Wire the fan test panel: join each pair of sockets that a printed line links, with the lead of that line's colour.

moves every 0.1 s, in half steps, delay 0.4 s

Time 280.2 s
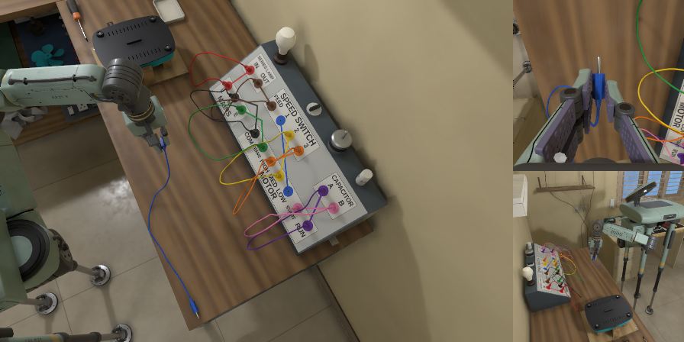C566 R461708357517599498590485540013e363676357

R632478441478508467500
R631480447476508463500e574538521
R631484449475508459500e570548518
R629492451471508454500e566572520
R618516459468508450500
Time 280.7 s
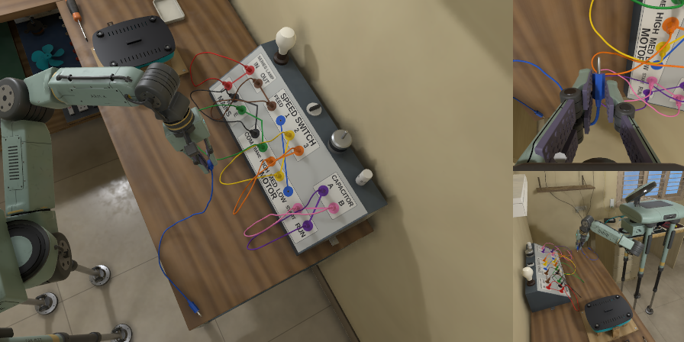C566 R493699340540589477588471538013e386682366

R598542473468506450500
R572572490476504461500
R552592506489502477500e510606501
R539590515495500489500e508572497
R532580520e511550495
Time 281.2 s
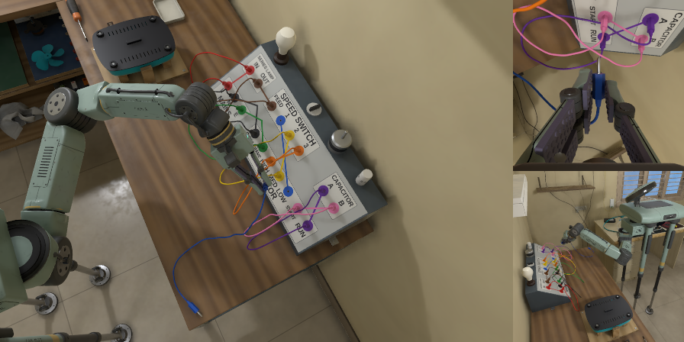C566 R526699328565560454576449542013e405698371

R526560519
R522544517
R511524509
R504510504
hold
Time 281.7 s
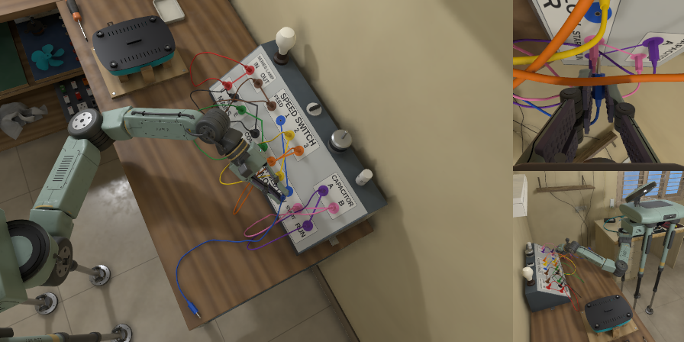C566 R537718330573545448568442545013e409723372

hold
R503506506
R505514511
R507516511
R505512509
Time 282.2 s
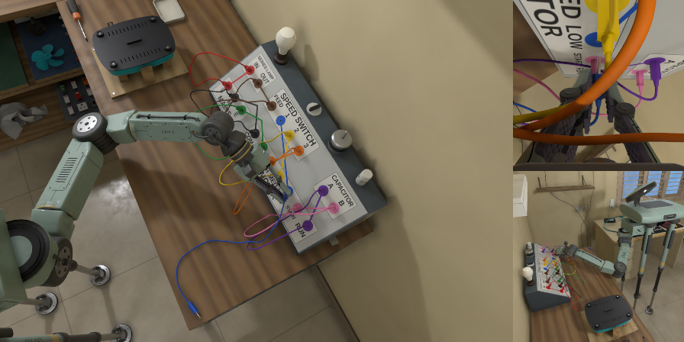C566 R540724332573545448568442545013e411726371

R503508508
R501506506
R502506504
R502504502
hold
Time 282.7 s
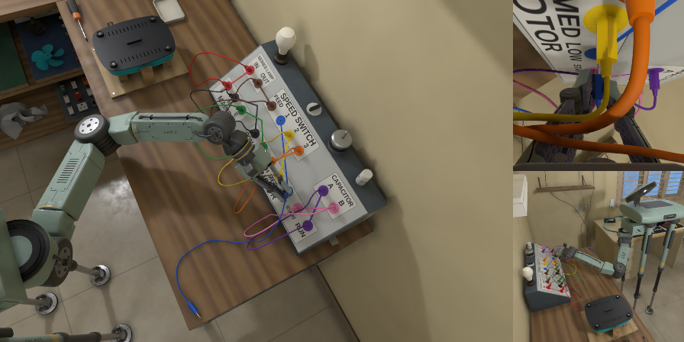C566 R541727334573545448568443546013e411728371

hold
R499502506
R497502510
R494504513
R494506515502500500500
R494506515
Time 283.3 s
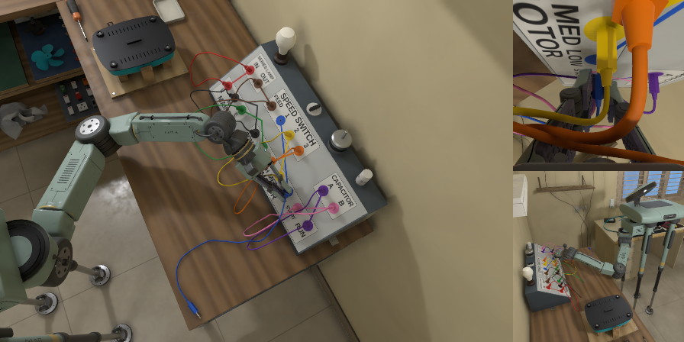C566 R542728335573545448568443545013e411729371

R496506514502498502500
R499506510511490507500e491464507
R499506506522482515500e491426511
R500500500528478519500
R500500500526478517510
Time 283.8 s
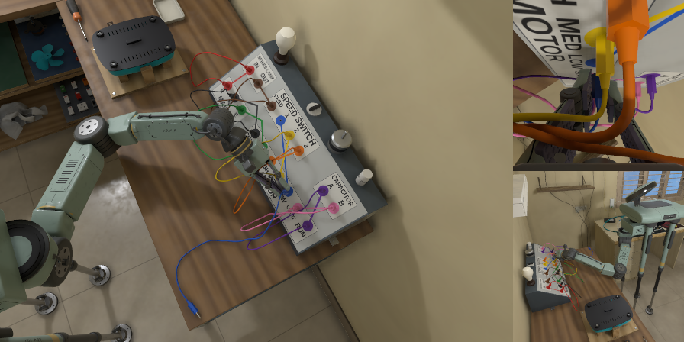C566 R540728337573545448568442545013e410730371

R500500500515486510504
hold
hold
R498498498502498502500
R495488493511490507500e500444496
